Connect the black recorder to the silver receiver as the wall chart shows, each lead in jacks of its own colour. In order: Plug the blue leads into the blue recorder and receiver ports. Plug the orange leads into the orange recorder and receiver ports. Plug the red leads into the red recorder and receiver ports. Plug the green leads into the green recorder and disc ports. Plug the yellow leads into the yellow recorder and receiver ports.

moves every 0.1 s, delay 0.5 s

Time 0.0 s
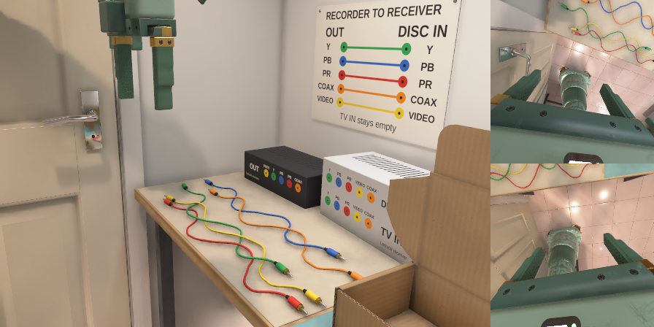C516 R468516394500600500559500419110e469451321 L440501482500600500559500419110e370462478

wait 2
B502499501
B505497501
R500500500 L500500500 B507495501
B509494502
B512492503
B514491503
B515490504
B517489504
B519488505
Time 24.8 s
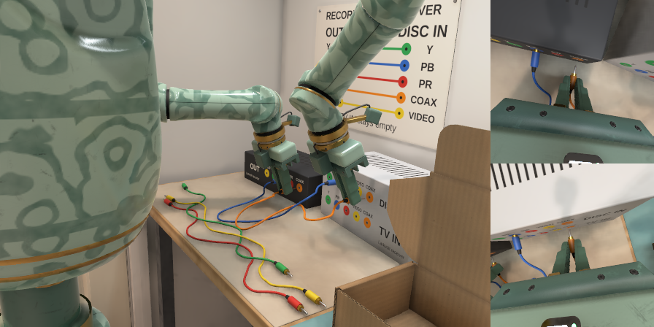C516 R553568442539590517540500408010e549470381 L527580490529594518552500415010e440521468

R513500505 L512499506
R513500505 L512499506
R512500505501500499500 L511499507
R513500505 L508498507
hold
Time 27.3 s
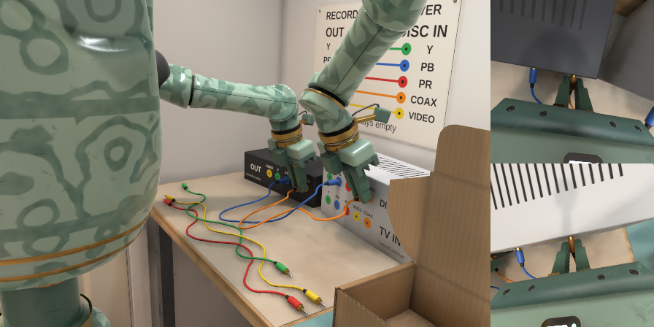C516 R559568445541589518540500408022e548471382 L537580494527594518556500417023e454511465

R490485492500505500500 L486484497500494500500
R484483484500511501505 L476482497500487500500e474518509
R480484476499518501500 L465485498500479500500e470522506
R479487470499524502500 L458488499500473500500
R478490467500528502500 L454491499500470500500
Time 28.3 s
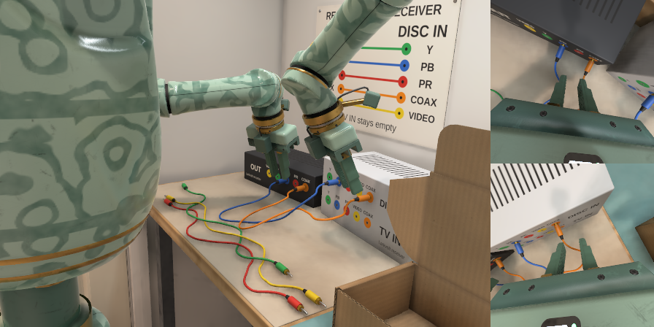C516 R550560435542590507516500401026e549463380 L522571492522594526578499437022e438523468

R475532466500528502500 L444517497500469501500e473517473
R474537465501528502500e502540488 L442523497500469501500e471515475
R474538466501528501500e502542484 L442525497500470501500e471513475
R475537468501526501500e500539483 L445524496500471501500e473510475
R481529475501521501500 L457518496500477501500e480506481
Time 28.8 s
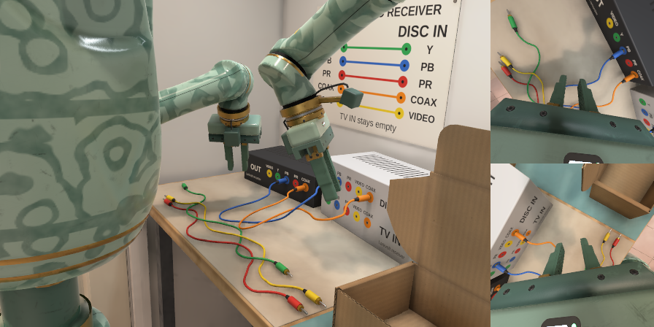C516 R538558417536592486463501407031e551464377 L496568492505594533599499489022e425535457

R487519483501514501500 L471512497500485501500
R494509492501507500500 L485507499500492501500
hold
hold
hold
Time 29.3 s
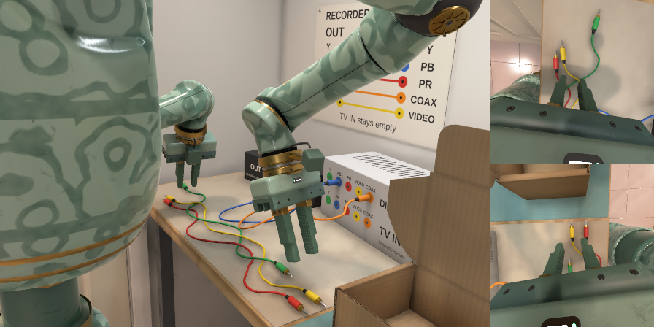C516 R524578399522593472421500438031e552484371 L466579491486594530590499544022e410542444

R500503498 L498504502
R501508496500500501495 L496508505
R502512494 L496511506
R503513494500500500495 L496513505
R502513496 L497512503501500501500
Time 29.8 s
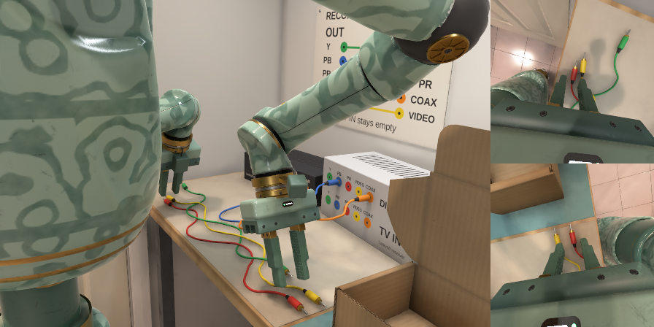C516 R520583394518594470414501449031e551489368 L458582491481594528583500556022e406543440

R501511498 L499510500
R500507499 L500507500500500500500
R500504499501500500475 L500507499499500499478
R500502501 L499508500
hold
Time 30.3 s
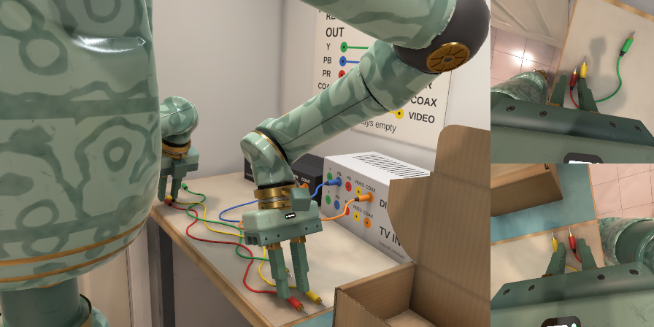C516 R521588392517594470414500449025e551492366 L457587493481594528583500556022e404543443

hold
R500501500 L499506501
R500496501499499500500 L499501501
R500489503499498500500 L502494501499502500500e501499502
R502477511500492500500 L513484502500509500500e505498506
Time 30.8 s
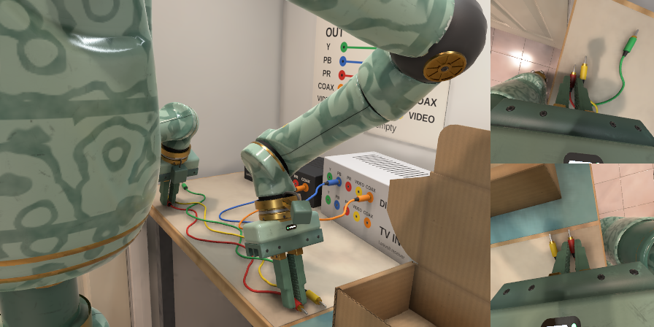C516 R521591391518594471414501449010e550494365 L457589493481594529583499556010e403543444

R505467521500486500500 L525477502500516500500e512497510
R507463531500479500500 L535476502500523500500e517495515
R508463538500475501500 L542478503500527500500e518493520
R509462541500473500500 L545479504500528500500e519491524
R509463542500472500500 L547479503500529499500
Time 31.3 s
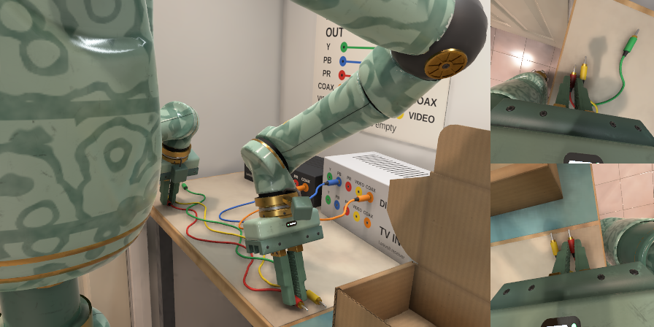C516 R521589392518594471415500448010e551493366 L457588493481594528583500555010e403543444

R511467543500472500500 L546482502499529499500
R513473544500473500500 L546485502499529499500
R518484547500473500500 L547490502500529499500
R522493550500472500500 L549495502500529499500
R525498551501472500500 L549498502499529499500
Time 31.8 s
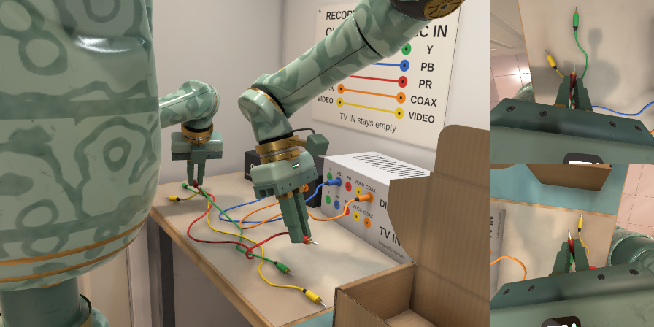C516 R525569409528594480441500419010e551476376 L476576495494594534599501516010e412540453

R525500551501473500500 L549499501499529499500
R522503547501474500500 L546501501500527499500
R519507541501477500500 L541505501500525499500
R513517527501483500500 L528514501500520499500
R507524513501488500500 L516522500500514499500
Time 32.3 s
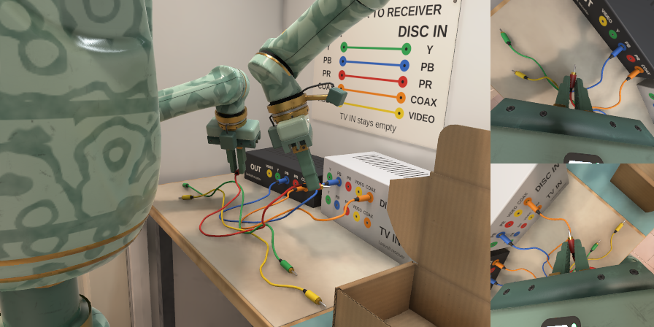C516 R534558434534594496490499401010e546465385 L502570496512594532592501462010e425531465

R503522504501493500500 L506522500500508499500
R501516500501496500500 L502516499500504499500
R500508499 L500509499
hold
hold
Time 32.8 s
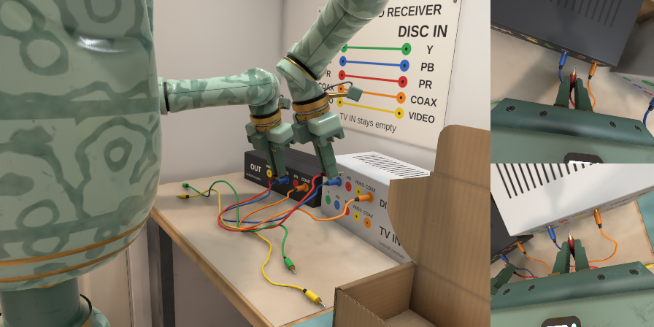C516 R545561457532594511533499405010e542470392 L525573496525594523565501424010e439520471

R499500499
hold
R501500500 L500499500500501500500
R504500501 L502497502
R506500502500501500500 L504497504500501500500
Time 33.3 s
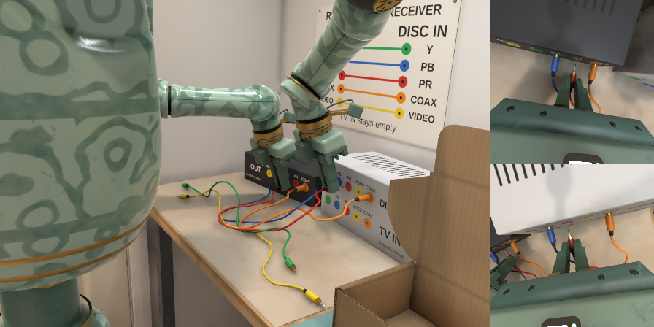C516 R546568458531594514540500408010e541475392 L527580496528594520558500419010e441520470

R507500503 L506497504
R508500504 L507499505
R509499504 L508499505
R510499504 L509499506
R513499505 L510499507
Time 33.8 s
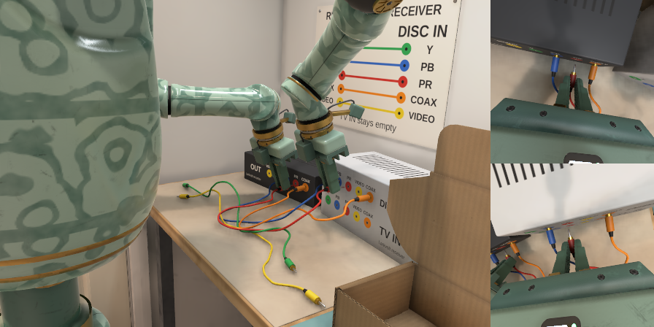C516 R547568458531594514540500408010e541476392 L527580497528594520558500418010e441519470

R514500505 L511499508
R515500506 L511499508
R515500506 L509499507
R515500506
L509499507
